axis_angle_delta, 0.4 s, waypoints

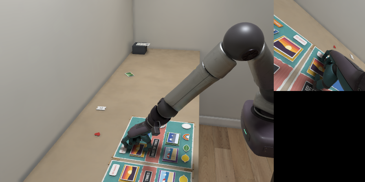R 552 133 784, 0 0 -100, 100 0 0, 30, tips 16 16 107, 16 78 108, 7 44 69, -10 41 61, -22 40 56. Base. Camera 365 884 1439, 21 -87 -45, -97 -23 -2

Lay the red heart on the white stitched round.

position: 0.0 -0.1 0.2; gripper: 3.0; thumb: 0.0 0.0 0.0; index: 0.0 0.0 0.0; middle: 0.0 -0.1 0.5; ring: 0.0 -0.2 0.5; little: 0.0 0.0 0.3
base: 0.0 -0.1 0.0
